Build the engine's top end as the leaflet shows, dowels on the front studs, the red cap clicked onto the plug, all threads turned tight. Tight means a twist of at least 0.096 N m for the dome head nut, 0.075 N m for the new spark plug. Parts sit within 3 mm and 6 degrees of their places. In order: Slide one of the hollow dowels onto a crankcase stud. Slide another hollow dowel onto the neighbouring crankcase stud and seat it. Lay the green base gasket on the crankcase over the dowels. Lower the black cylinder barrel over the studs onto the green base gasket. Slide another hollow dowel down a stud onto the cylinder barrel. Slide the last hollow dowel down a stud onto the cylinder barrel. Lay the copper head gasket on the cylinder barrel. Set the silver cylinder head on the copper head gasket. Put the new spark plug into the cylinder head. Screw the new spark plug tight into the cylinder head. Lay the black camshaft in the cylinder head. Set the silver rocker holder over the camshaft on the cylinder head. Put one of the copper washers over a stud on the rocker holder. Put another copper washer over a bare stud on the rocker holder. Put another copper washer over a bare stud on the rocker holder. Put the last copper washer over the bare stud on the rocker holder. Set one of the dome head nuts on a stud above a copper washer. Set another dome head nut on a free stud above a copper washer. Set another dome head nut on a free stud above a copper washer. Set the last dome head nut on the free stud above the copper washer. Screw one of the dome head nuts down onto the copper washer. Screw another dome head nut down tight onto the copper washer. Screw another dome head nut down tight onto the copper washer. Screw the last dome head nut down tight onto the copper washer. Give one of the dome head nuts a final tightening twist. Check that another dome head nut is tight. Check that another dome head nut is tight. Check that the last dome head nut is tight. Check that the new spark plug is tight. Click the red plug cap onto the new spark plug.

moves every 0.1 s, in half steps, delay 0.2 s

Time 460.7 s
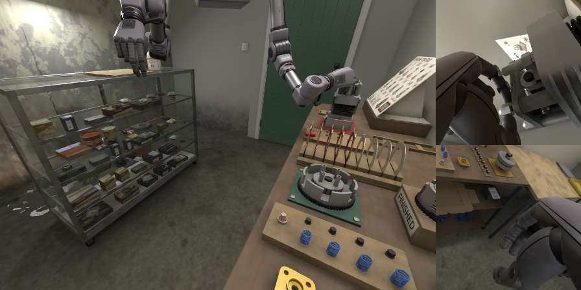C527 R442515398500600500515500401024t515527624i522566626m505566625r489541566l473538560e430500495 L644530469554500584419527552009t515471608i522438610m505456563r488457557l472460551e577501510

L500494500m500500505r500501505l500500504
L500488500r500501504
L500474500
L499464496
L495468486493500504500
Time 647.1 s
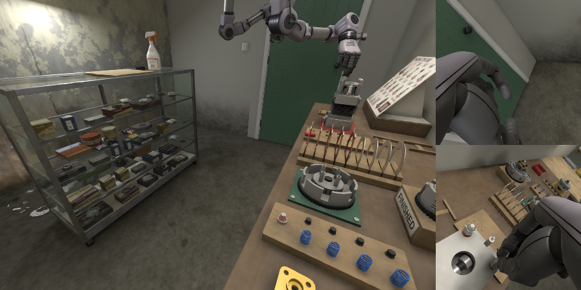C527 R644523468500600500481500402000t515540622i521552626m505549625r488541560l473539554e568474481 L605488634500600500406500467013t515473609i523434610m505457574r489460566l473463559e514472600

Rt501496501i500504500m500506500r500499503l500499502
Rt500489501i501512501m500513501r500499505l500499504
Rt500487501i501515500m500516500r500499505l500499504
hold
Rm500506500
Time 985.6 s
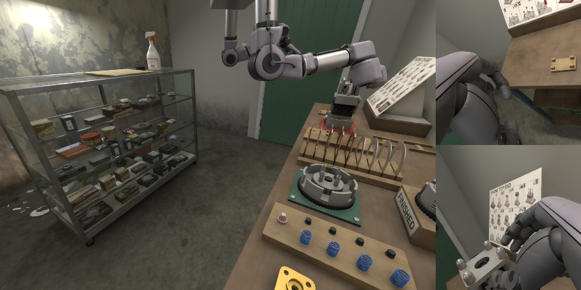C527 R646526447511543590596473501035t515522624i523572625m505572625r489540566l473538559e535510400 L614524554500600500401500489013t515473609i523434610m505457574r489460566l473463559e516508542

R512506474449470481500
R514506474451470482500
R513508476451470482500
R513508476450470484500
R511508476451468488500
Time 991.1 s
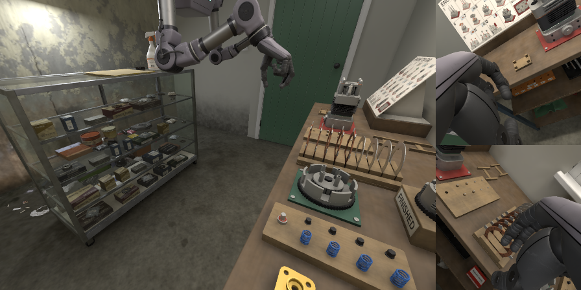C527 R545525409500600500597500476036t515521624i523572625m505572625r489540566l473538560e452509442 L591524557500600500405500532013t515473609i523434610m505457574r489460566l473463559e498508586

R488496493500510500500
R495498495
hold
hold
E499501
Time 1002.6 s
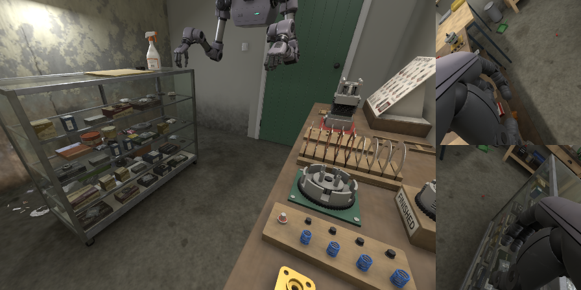C527 R439524593500600500441500419036t515521624i523572625m505572625r489540566l473538560e495508673 L567524502500600500556500583013t515473609i523434610m505457574r489460566l473463559e620508584

B521499500
B526499500
B532499500
B538499500
B543499500
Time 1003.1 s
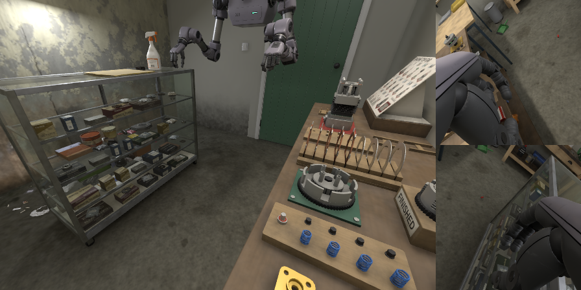C527 R433524585500600500441500419036t515521624i523572625m505572625r489540566l473538560e490508666 L561524493500600500556500583013t515473609i523434610m505457574r489460566l473463559e615508577

B548499501
B553498501
B557498500
B560498500
B563498500
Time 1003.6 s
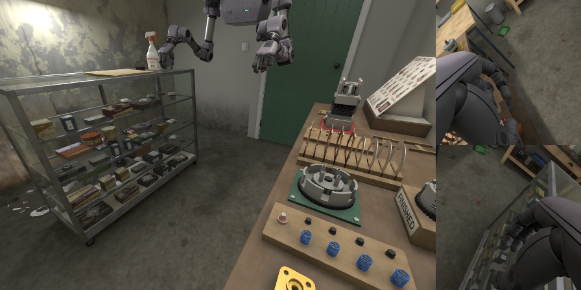C527 R416524561500600500441500419036t515521624i523572625m505572625r489540566l473538560e472508641 L544524470500600500555500583013t515473609i523434610m505457574r489460566l473463559e597508553

B565498500
B568498500
B570498500
B572497500
B573497501
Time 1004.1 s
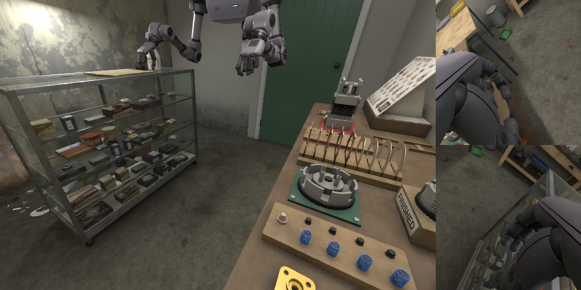C527 R397524535500600500442500419036t515521624i523572625m505572625r489540566l473538560e455508618 L526524443500600500555500583013t515473609i523434610m505457574r489460566l473463559e580508529

B573498501
B572498500
B574498500
B571498500
B571498500
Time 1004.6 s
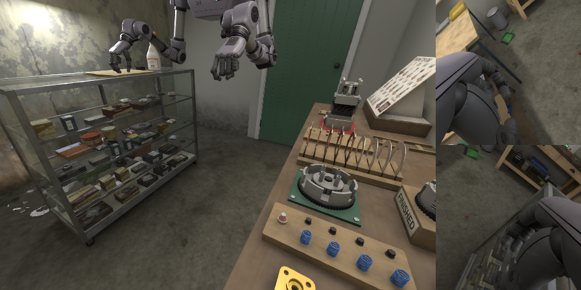C527 R371524498500600500442500419036t515521624i523572625m505572625r489540566l473538560e428508579 L500524407500600500555500583013t515473609i523434610m505457574r489460566l473463559e553508491

B569497500
B564498501
B562498501
R502500499 B559498500
B555498500
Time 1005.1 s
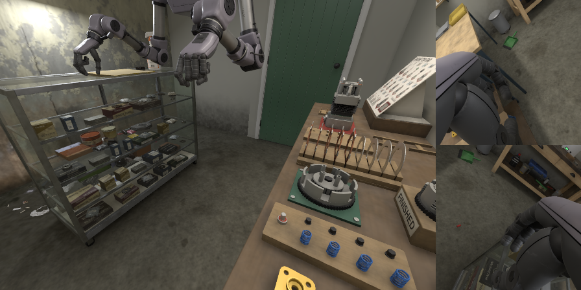C527 R350524469500600500442501419036t515521624i523572625m505572625r489540566l473538560e406508549 L479524378500600500555500583013t515473609i523434610m505457574r489460566l473463559e532508461

B551498500
B547499500
B541499500
B536499500
B530499500
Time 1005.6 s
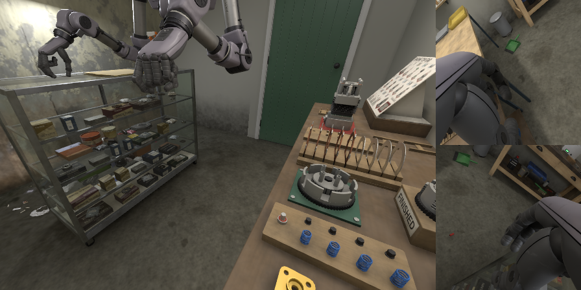C527 R335524448500600500442500419036t515521624i523572625m505572625r489540566l473538560e393508531 L464524358500600500555500583013t515473609i523434610m505457574r489460566l473463559e518508442

B525499500
B519499500
B513500500
B507500500
B503500500
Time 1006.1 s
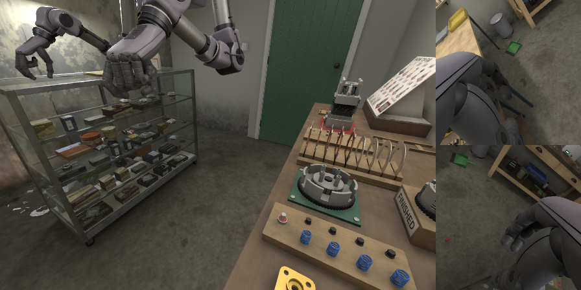C527 R327524437500600500442500419036t515521624i523572625m505572625r489540566l473538560e383508517 L456524346500600500555500583013t515473609i523434610m505457574r489460566l473463559e509508429

B505500500
B511499500
B518499501
B525499501
B531499500
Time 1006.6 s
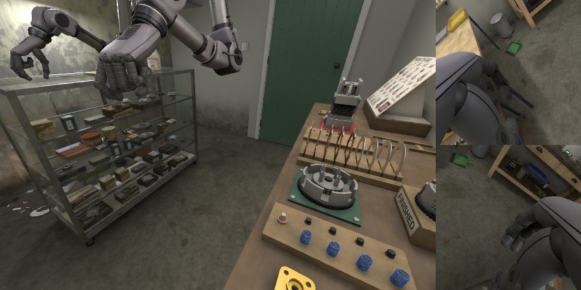C527 R324524433500600500442500419036t515521624i523572625m505572625r489540566l473538560e380508513 L453524342500600500555500583013t515473609i523434610m505457574r489460566l473463559e506508425

B536499500
B541499501
B546499501
B551498500
B555498500
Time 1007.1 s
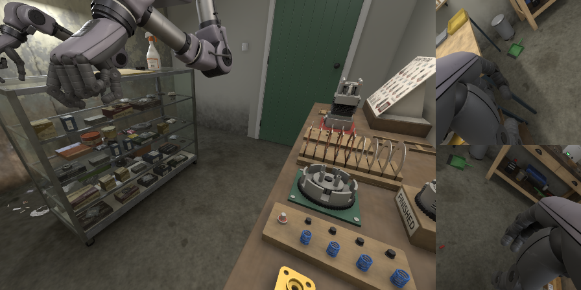C527 R313524416500600500442500419036t515521624i523572625m505572625r489540566l473538560e369508496 L442524326500600500555500584013t515473609i523434610m505457574r489460566l473463559e494508408

B558498501
B562498501
B565498501
B569498501
B571498501
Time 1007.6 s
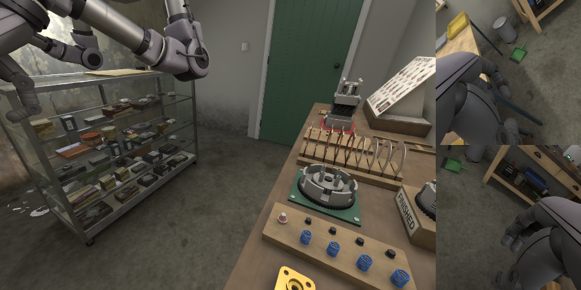C527 R294524389500600500442500418036t515521624i523572625m505572625r489540566l473538560e350508470 L424524299500600500555500584013t515473609i523434610m505457574r489460566l473463559e476508382

B571498501
B572498501
B574498501
B573498501
B573498501
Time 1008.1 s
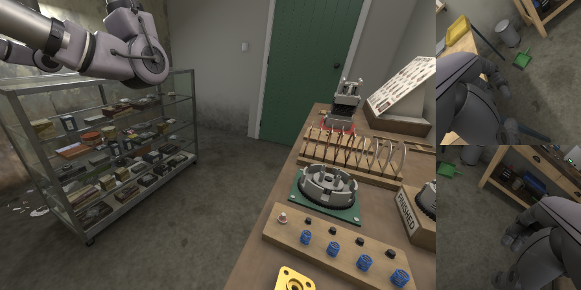C527 R274524360500600500442500418036t515521624i523572625m505572625r489540566l473538560e332508444 L404524270500600500554500584013t515473609i523434610m505457574r489460566l473463559e458508357

B573498501
B570498501
B567497501
B564498501
B561498501
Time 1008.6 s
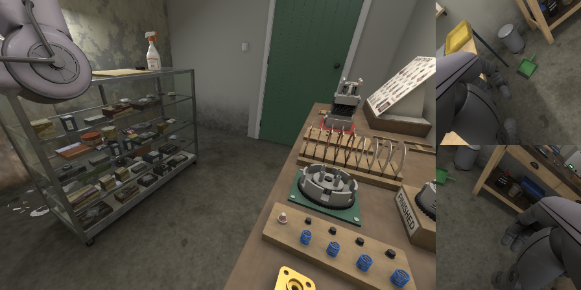C527 R252524326500600500443500418036t515521624i523572625m505572625r489540566l473538560e309508411 L382524237500600500554500584013t515473609i523434610m505457574r489460566l473463559e435508324

B559498501
B555498501
B550499500
B545499500
B540499500
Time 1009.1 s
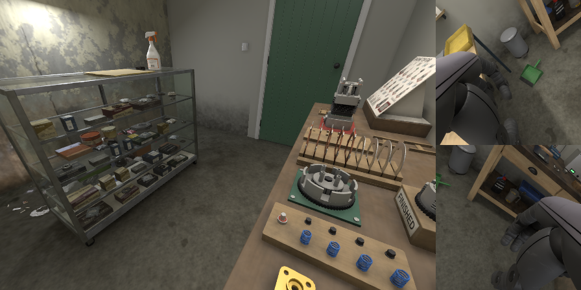C527 R233524300500600500443500418036t515521624i523572625m505572625r489540566l473538560e290508383 L364524211500600500554500584013t515473609i523434610m505457574r489460566l473463559e416508297

B536498501
B530499501
B524499500
B518500500
B512500500
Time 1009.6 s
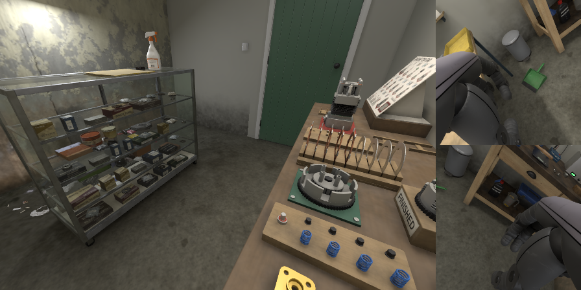C527 R222524283500600500443500418036t515521624i523572625m505572625r489540566l473538560e278508366 L353524195500600500554500584013t515473609i523434610m505457574r489460566l473463559e405508280

hold
hold
hold
hold
hold
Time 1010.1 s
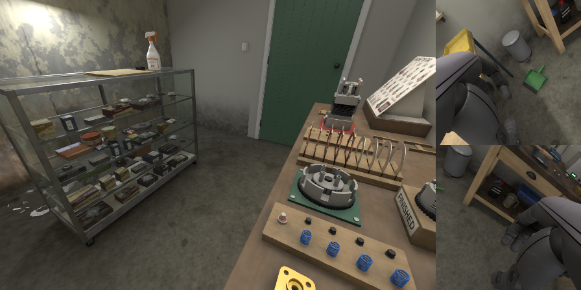C527 R220524280500600500443501418036t515521624i523572625m505572625r489540566l473538560e275508361 L351524192500600500554500584013t515473609i523434610m505457574r489460566l473463559e402508275

hold
R513518509500494500500t500501500i500499500m500499500
R531538518500486500500
R551562530500478500500
R562578538498472501500
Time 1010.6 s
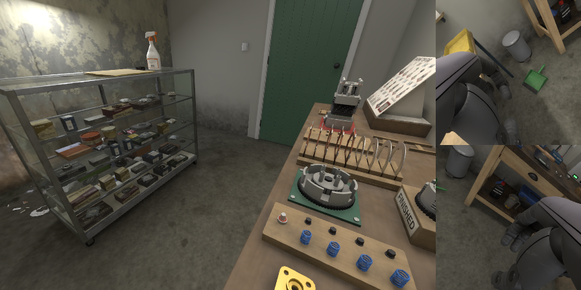C527 R223528282500600500447500415035t515522624i523571625m505572625r489540566l473538560e278508365 L350524191500600500554500584013t515473609i523434610m505457574r489460566l473463559e402508275

R572590544497468499500
R578598548497464499500
R580598547497462499500
R580598547497464499500
R581602549500464500500
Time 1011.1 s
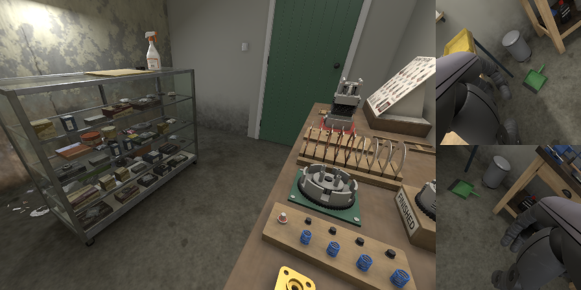C527 R243552293500600499476499403034t515522624i523571625m505571625r489540566l473538560e295503382 L351524192500600500554500584013t515473609i523434610m505457574r489460566l473463559e402508275

R581602549500462500500
R581600549497462499500
R581598549497462499500
R581600549498462501500
R577598546498464501500
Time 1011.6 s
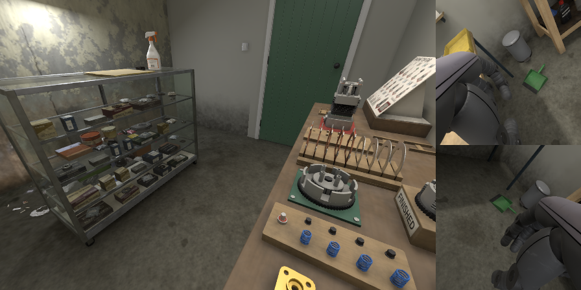C527 R263577305501600498507498400034t515522624i523571625m505571625r489540566l473538560e305499387 L351524191500600500554500584013t515473609i523434610m505457574r489460566l473463559e402508275

R575594545499466498500
R572590544499466498500
R567584540498468501500
R560572534498470501500
R549558529500476500500
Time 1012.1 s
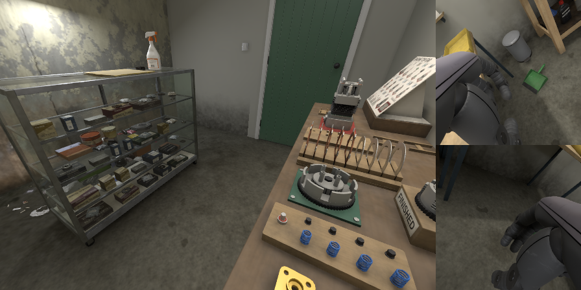C527 R284603318502600497539496408034t515522624i523571625m505571625r489540566l473538560e309500384 L351524192500600500554500584013t515473609i523434610m505457574r489460566l473463559e401508275

R535544520500484500500
R519524511500492500500
R506508504500496500500
R498500501
hold
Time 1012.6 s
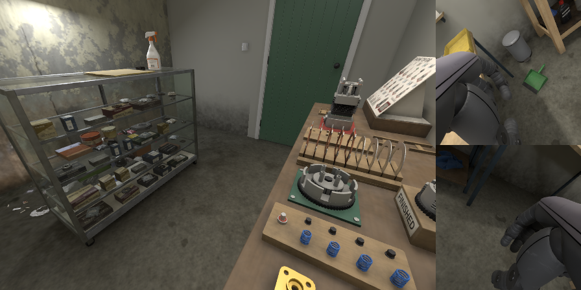C527 R294615323502600496553496415034t515522624i523571625m505571625r489540566l473538560e309502379 L351524191500600500554500584013t515473609i523434610m505457574r489460566l473463559e402508275

hold
hold
hold
R499500503
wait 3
L500502500
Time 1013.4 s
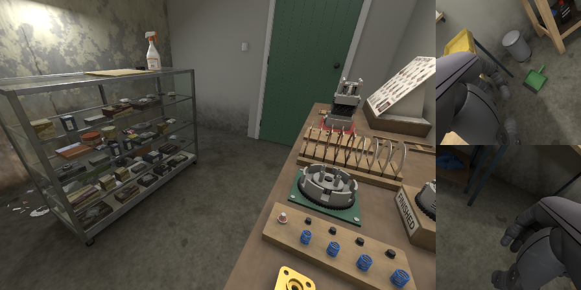C527 R293615324502600496553496416034t515522624i523571625m505571625r489540566l473538560e308502379 L351524191500600500554500584013t515473609i523434610m505457574r489460566l473463559e402508275

R500506500 L500506500
R500512500e500514500 L500512500e500514500
R499520498e501522502 L500520500e499524498
R500526500e502528504 L500526500e501530497
R501530502e501532502 L500530500e499532498
R500536500e500538500 L500536500e500538500
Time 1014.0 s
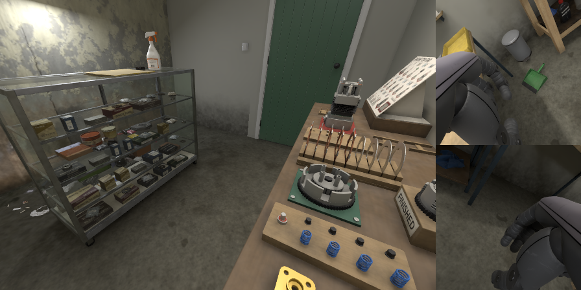C527 R293619323502600496553496416034t515522624i523571625m505571625r489540566l473538560e308505379 L351528192500600500554500584013t515473609i523434610m505457574r489460566l473463559e401511275

R500544500e499542498 L500544500e501540502
R500548500e496544493 L500548500e500542504
R500548500e495544494 L500548500e500540504
R500546500e497542495 L500546500e499540503
R500540500e499540498 L500540500e500540500
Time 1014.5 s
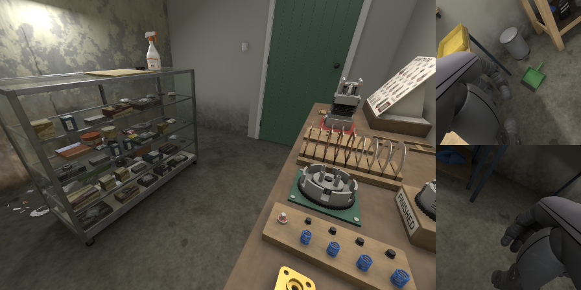C527 R293631324502600496553496415034t515522624i523571625m505571625r489540566l473538560e308518378 L351541191500600500554500584013t515473609i523434610m505457574r489460566l473463559e402523276

R500536500e501540502 L500538500e500540500
R500538500e501540502 L500538500e500540500
R500542500e499542498 L500540500e500540500
R500538500e500540500 L500538500e500540500
R500540500e500542500 L500540500e500542500
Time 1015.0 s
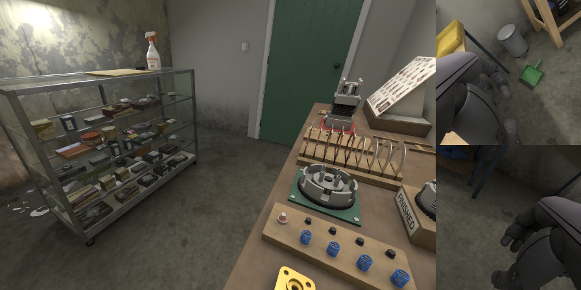C527 R293642324502600497553496416034t515522624i523571625m505571625r489540566l473538560e307529378 L351552192500600500554500584013t515473609i523434610m505457574r489460566l473463559e401534276

R500540500e501542502 L500540500e500542500
R500542500e500542500 L500540500e500542500
R500544500e499544498 L500544500e500542500
R500542500e500542500 L500542500e500542500
R500538500e500540500 L500540500e500540500
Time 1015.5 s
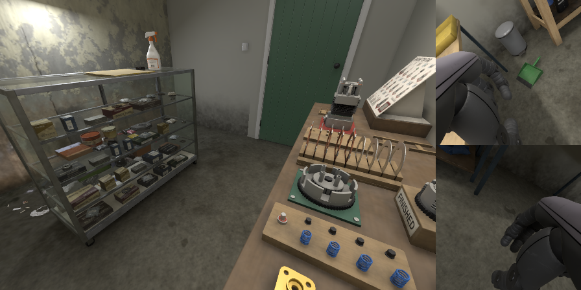C527 R293653324502600497553496416034t515522624i523571625m505571625r489540566l473538560e307538378 L351562191500600500554500584013t515473609i523434610m505457574r489460566l473463559e401543276

R500540500e500540500 L500540500e500540500
R500538500e500540500 L500538500e500540500
R500540500e500542500 L500540500e500542500
R500538500e501540502 L500538500e501540497
R500542500e499542498 L500542500e500542500
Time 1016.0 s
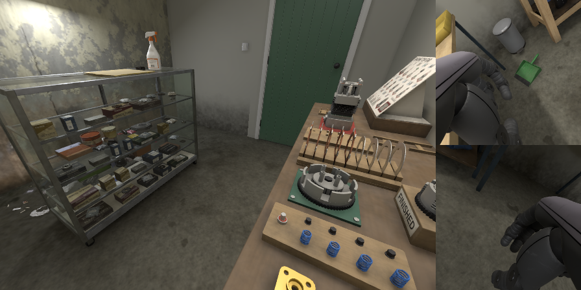C527 R293664324502600496553496416034t515522624i523571625m505571625r489540566l473538560e307549378 L351573192500600500554500584013t515473609i523434610m505457574r489460566l473463559e401554276

R500542500e499542498 L500542500e500540500
R500540500e500540500 L500540500e500540500
R500540500e500540500 L500540500e500540500
R500538500e500538500 L500538500e500540500
R500542500e499542498 L500542500e500540500
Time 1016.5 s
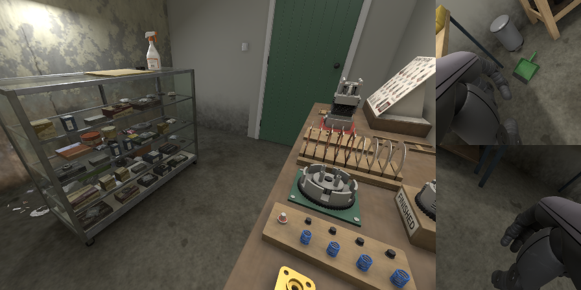C527 R293676324502600496553496416034t515522624i523571625m505571625r489540566l473538560e307562378 L351585192500600500554500584013t515473609i523434610m505457574r489460566l473463559e401568276

R500540500e500542500 L500540500e500542500
R500540500e500542500 L500540500e500542500
R500542500e500542500 L500542500e500542500
R500542500e499542498 L500544500e500542500
R500538500e501540502 L500538500e502540499
